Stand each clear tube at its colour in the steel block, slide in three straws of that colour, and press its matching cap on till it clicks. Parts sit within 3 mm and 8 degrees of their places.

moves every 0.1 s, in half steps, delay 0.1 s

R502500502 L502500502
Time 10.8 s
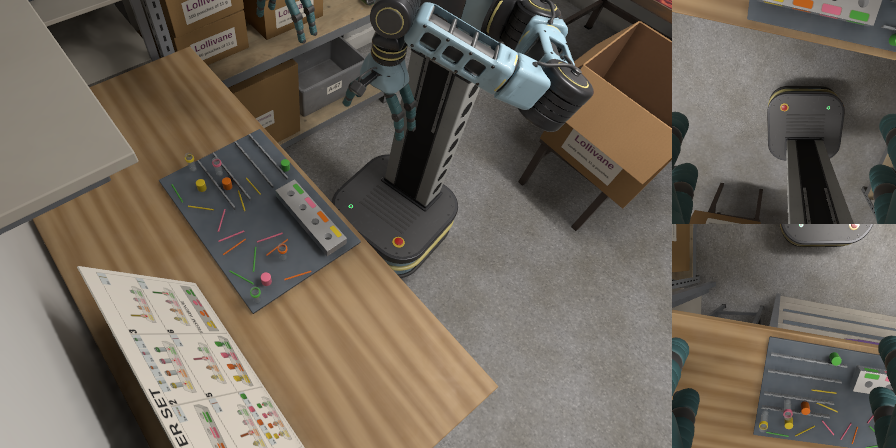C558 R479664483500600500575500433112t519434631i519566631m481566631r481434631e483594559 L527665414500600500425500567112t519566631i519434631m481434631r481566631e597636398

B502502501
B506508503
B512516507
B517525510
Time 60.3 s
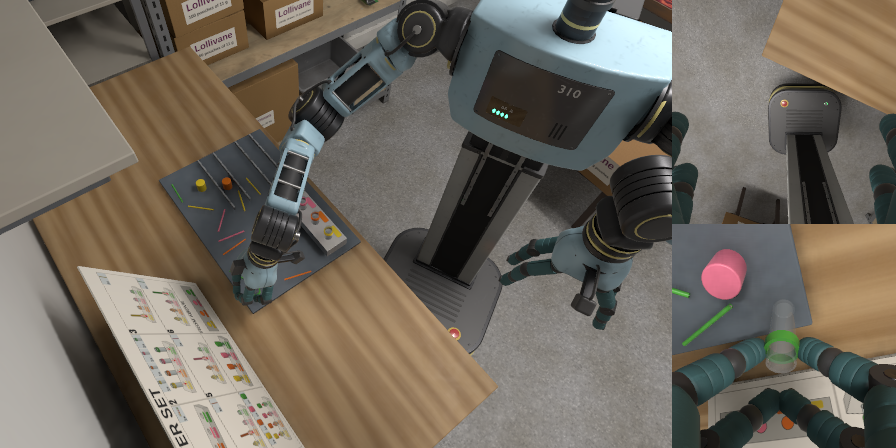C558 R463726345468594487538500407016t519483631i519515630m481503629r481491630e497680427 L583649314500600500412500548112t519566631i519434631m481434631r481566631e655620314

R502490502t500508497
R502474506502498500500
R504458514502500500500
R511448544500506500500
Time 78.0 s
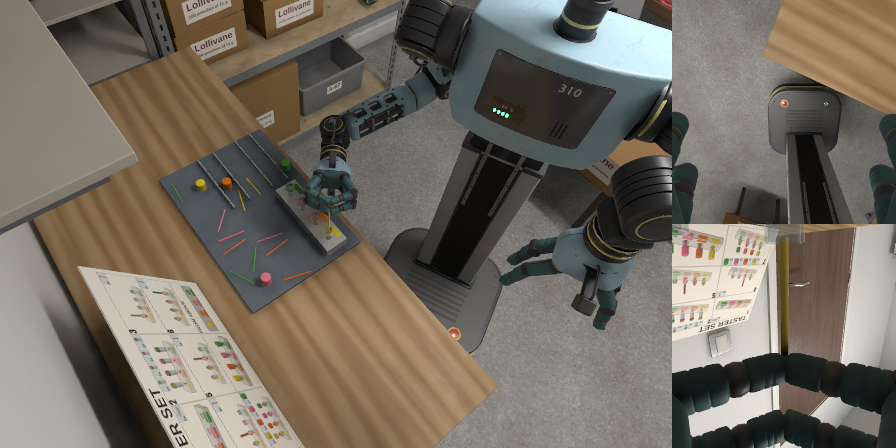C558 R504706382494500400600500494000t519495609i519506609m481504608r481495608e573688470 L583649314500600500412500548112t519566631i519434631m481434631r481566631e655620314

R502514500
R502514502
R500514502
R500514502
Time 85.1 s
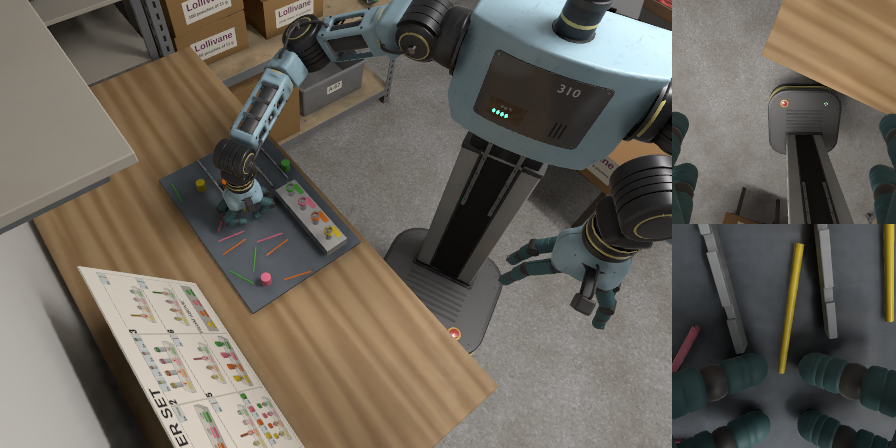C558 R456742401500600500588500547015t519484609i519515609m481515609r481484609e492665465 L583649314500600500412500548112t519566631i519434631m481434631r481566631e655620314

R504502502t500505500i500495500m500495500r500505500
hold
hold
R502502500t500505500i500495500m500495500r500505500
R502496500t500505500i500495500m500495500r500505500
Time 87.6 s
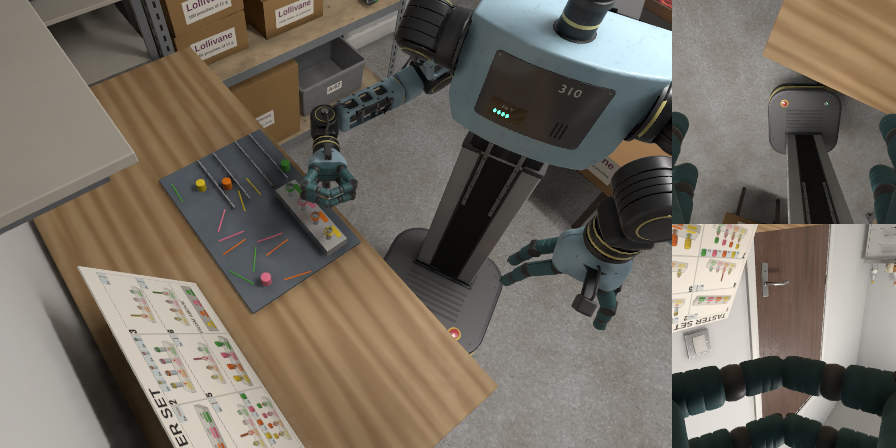C558 R505699381505501400600500505000t519495606i519505606m481505606r481495606e567688474 L583649314500600500412500548112t519566631i519434631m481434631r481566631e655620314

Rt500497502i500503502m500504502r500496502
Ri500503501
hold
Rt500504497i500495496m500494496r500506496
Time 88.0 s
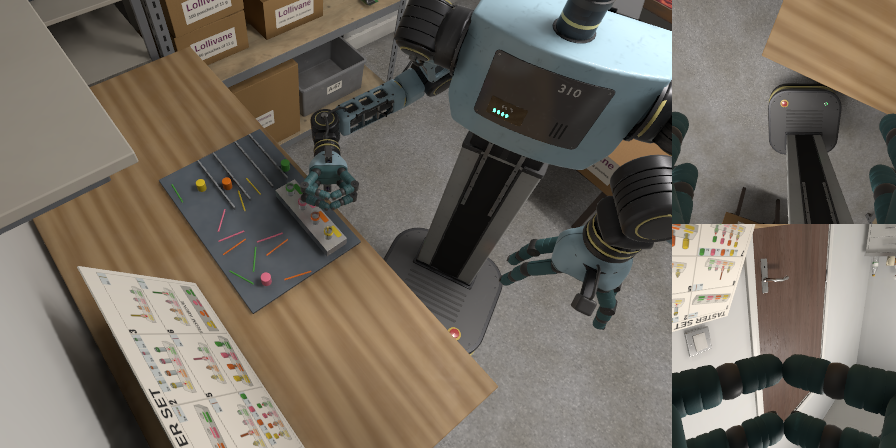C558 R505700381505500400600500505000t519492608i519508607m481508608r481491608e567689474 L583649314500600500412500548112t519566631i519434631m481434631r481566631e655620314

Rt500509493i500488490m500487490r500513490
R498500502502500502500t500490501i500510502m500510502r500490502
R494502504508500504500i500513504m500513503
R482506506520500508500i500513504
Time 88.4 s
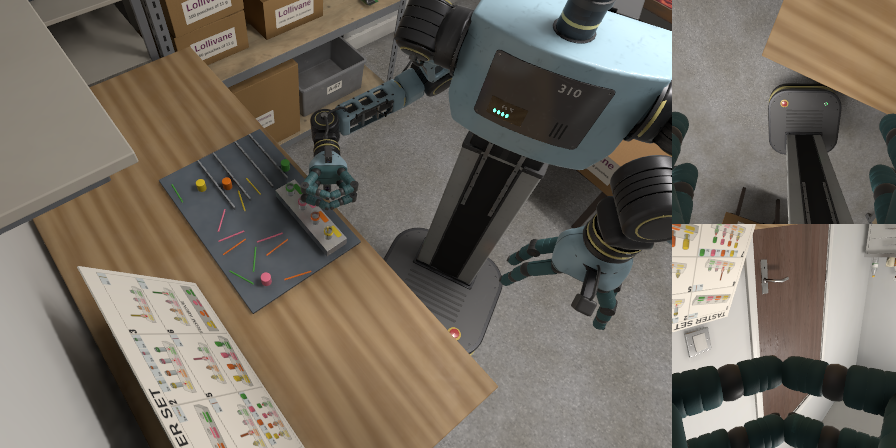C558 R504701381505501400600500505008t519487608i519511607m481511608r481488607e567688474 L583649314500600500412500548112t519566631i519434631m481434631r481566631e655620314

R466512510538498514500i500507502e450490535
R446520519558496519500t500499501i500502501m500502501r500498501e417484549
R426530525574494525500
R410538531586492527500t500501500i500499500m500499500r500501500
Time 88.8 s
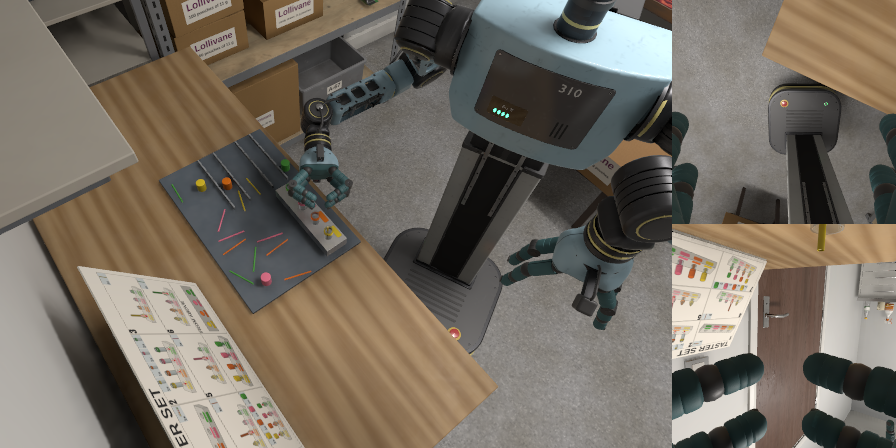C558 R497705384507530405599508510019t519482609i519518609m481518609r481482609e555686481 L583649314500600500412500548112t519566631i519434631m481434631r481566631e655620314

R398542533590490529500
R392548537594486529500m500499500
R390552539594484527500t500501500i500499500m500499500r500501500
R390558541596482525500
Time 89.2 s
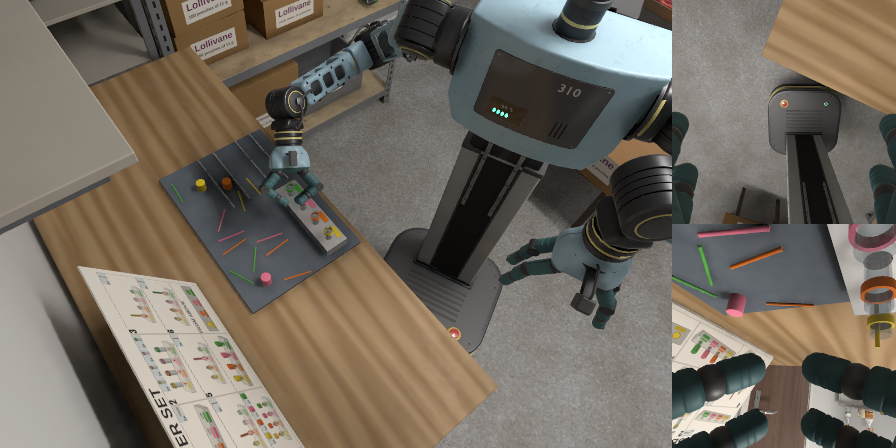C558 R480714390506575434596514524017t519483609i519517609m481517609r481483609e525678485 L583649314500600500412500548112t519566631i519434631m481434631r481566631e655620314

R390564543598478523500t500501500i500499500m500499500r500501500
R398566543592478519500
R410564543584480515500
R428556539566486511500
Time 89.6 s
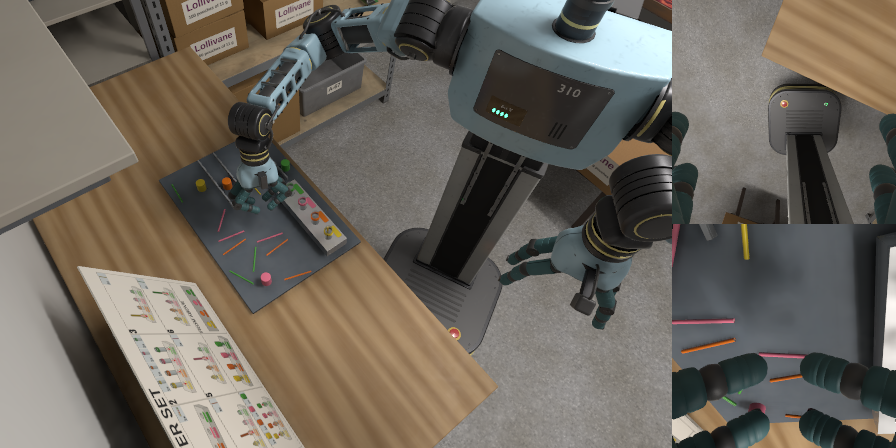C558 R463726397503598480590506543015t519484609i519516609m481516609r481484609e497664475 L583649314500600500412500548112t519566631i519434631m481434631r481566631e655620314

R448546533544490507500
R470536522
R488528512
R498520506
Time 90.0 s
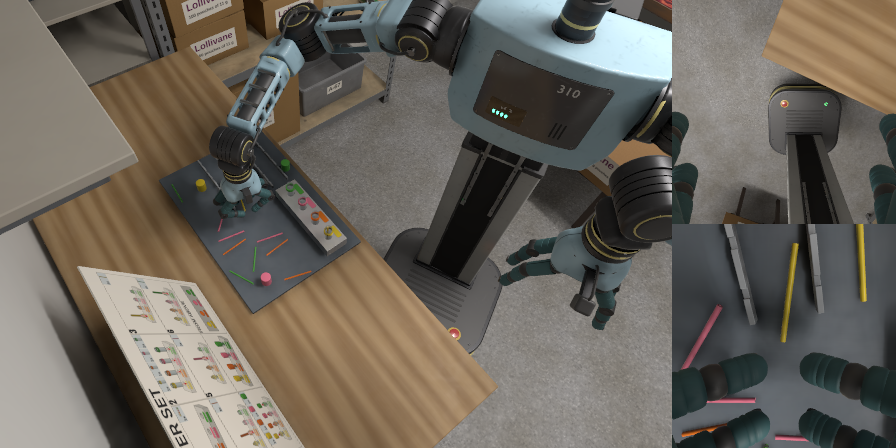C558 R455734401500600500588500547015t519484609i519516609m481516609r481484609e491660467 L583649314500600500412500548112t519566631i519434631m481434631r481566631e655620314

R502510502502500502500
hold
hold
hold
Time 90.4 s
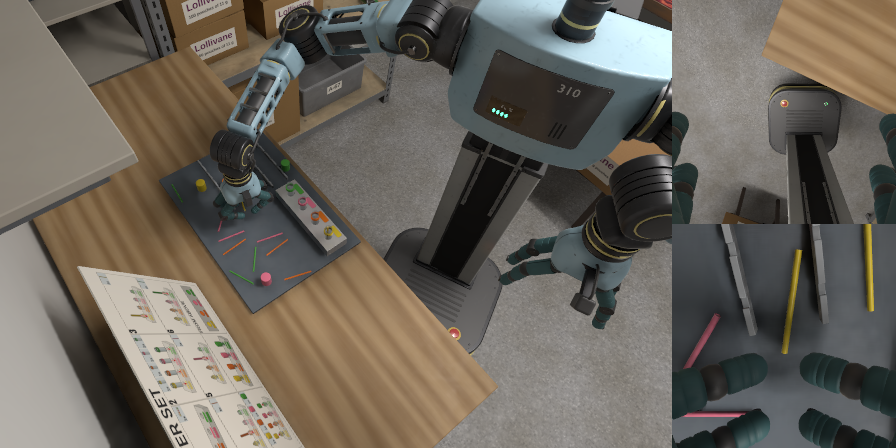C558 R455735401500600501588500547015t519484609i519516609m481516609r481484609e491661467 L583649314500600500412500548112t519566631i519434631m481434631r481566631e655620314

hold
hold
hold
R506498500
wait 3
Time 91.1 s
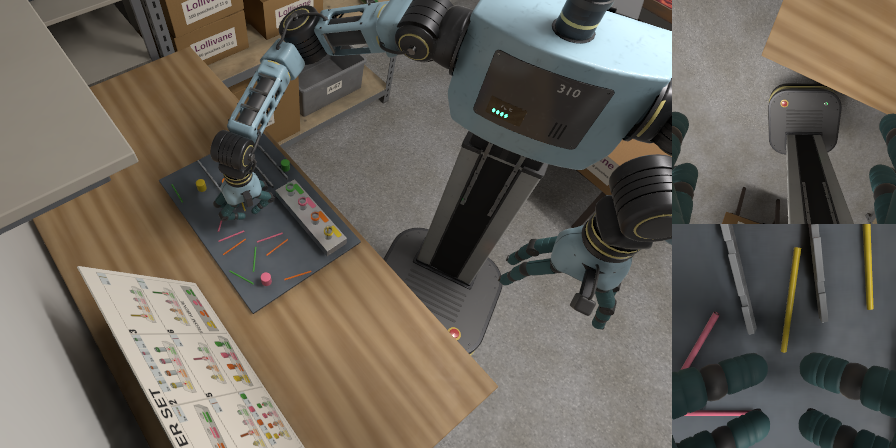C558 R456735401500600501588500547015t519484609i519516609m481516609r481484609e491661467 L583649314500600500412500548112t519566631i519434631m481434631r481566631e655620314

hold
R504510502498498500500
R504522504
R504530504
R504530502
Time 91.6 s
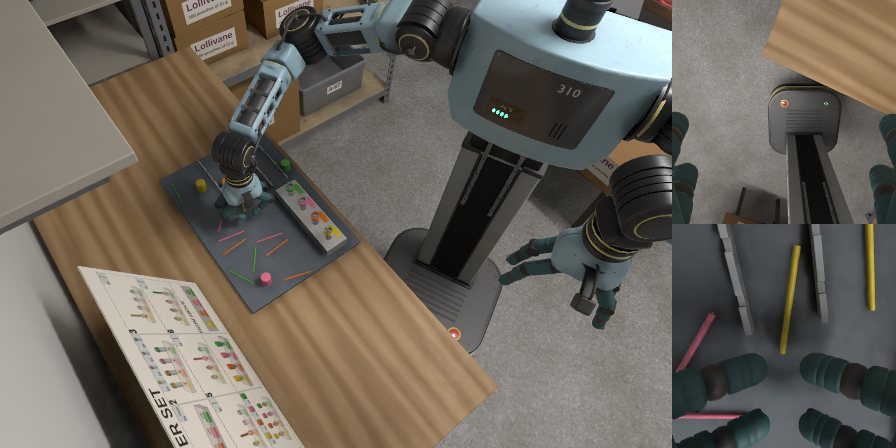C558 R456737401500600500588500548015t519484609i519516609m481516609r481484609e491662467 L583649314500600500412500548112t519566631i519434631m481434631r481566631e655620314

R504524500
R504516500
R502506502500500500500
R502502502
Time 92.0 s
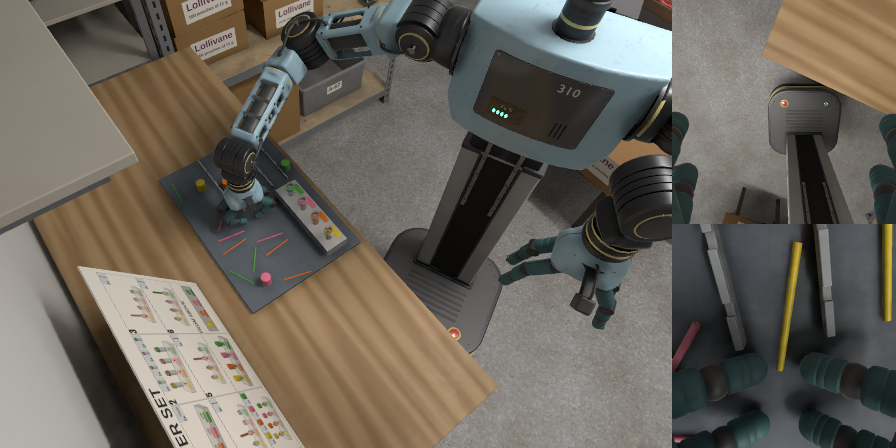C558 R456741401500600500588500548015t519484609i519516609m481516609r481484609e492664466 L583649314500600500412500548112t519566631i519434631m481434631r481566631e655620314

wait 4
R502502502
Rm500499500
Rr500501500
hold
hold
Rt500505500i500495500m500495500r500505500
hold
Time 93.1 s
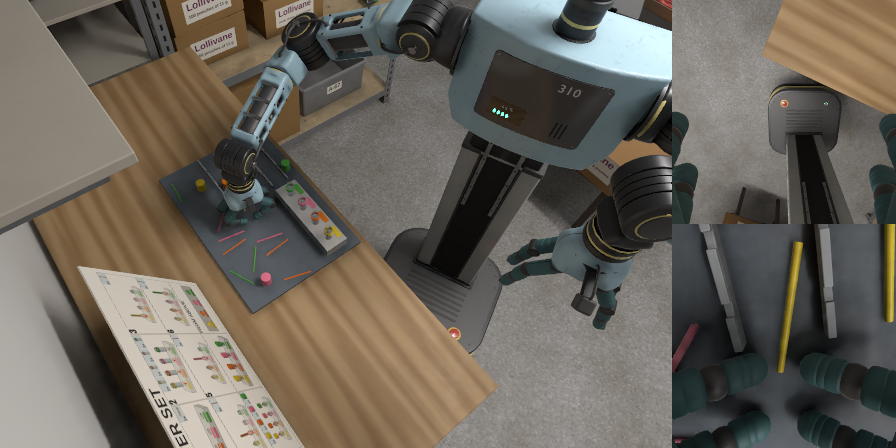C558 R456742401500600500588500548014t519485609i519515609m481515609r481485609e492664466 L583649314500600500412500548112t519566631i519434631m481434631r481566631e655620314

Rr500505500
Rt500505500i500495500m500495500r500505500
R504502502t500505500i500495500m500495500r500505500
hold
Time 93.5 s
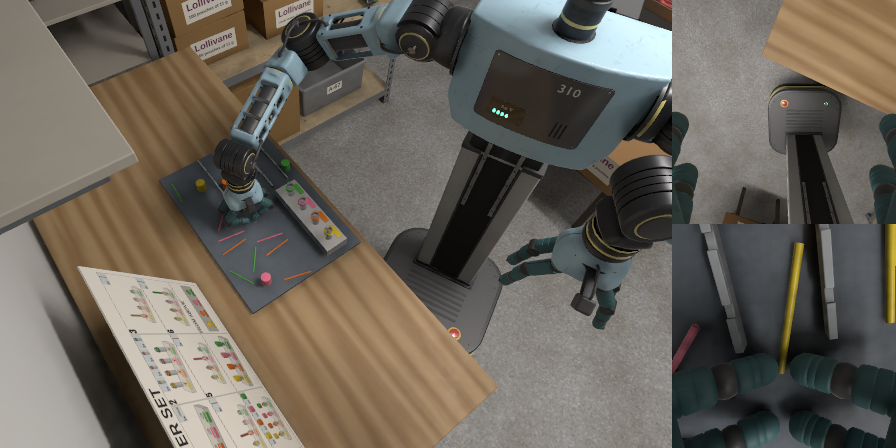C558 R456742401500600500588500548001t519491609i519509608m481509609r481491609e492664466 L583649314500600500412500548112t519566631i519434631m481434631r481566631e655620314

Rt500504501i500496501m500496501r500504501
Rt500501499i500498499m500498499r500502499
Rt500502499i500497498m500496498r500504498
Rt500502498i500496497m500496497r500504497
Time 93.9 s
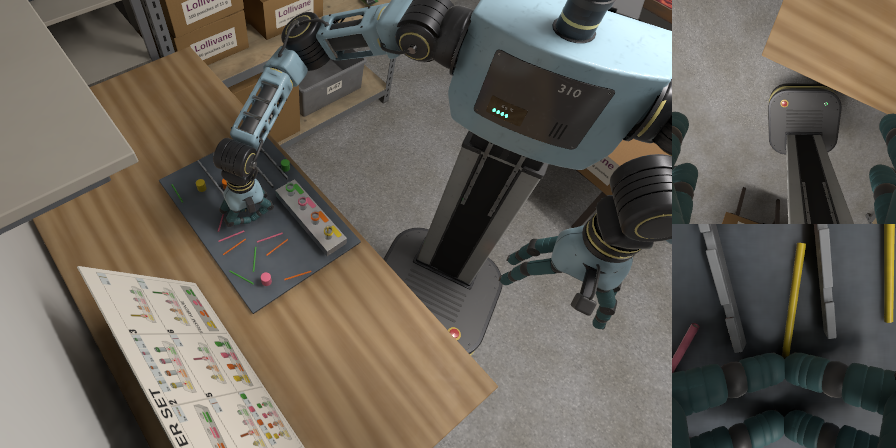C558 R456742401500600500588500548000t519494608i519507608m481506609r481493609e492664466 L583649314500600500412500548112t519566631i519434631m481434631r481566631e655620314

R502498502
R502494502i500497499
R504478500
R508452498t500502499i500497498m500496498r500504498
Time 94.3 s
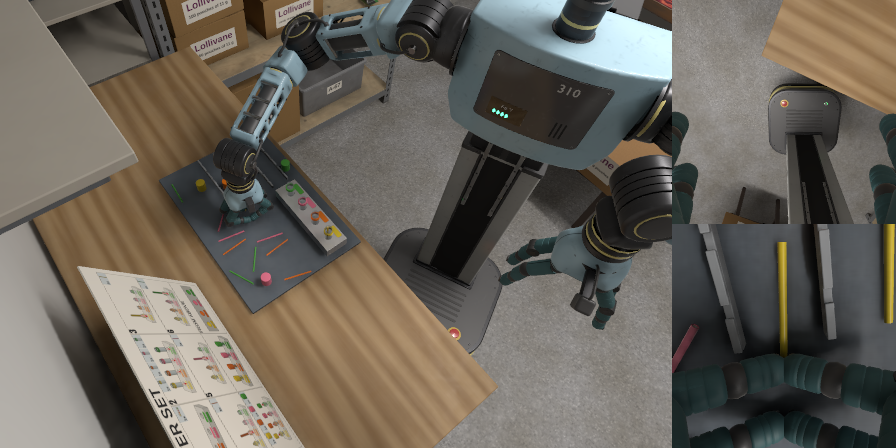C558 R456741401500600500588500548000t519494608i519506608m481506608r481494608e492664466 L583649314500600500412500548112t519566631i519434631m481434631r481566631e655620314

R518424490490502500500m500495497r500505497e496468524
R536400478474506496500t500503498i500496497e513472546
R560386463452512495500i500495497m500494496r500506496e547508565
R579378453432518491500t500504498i500494496
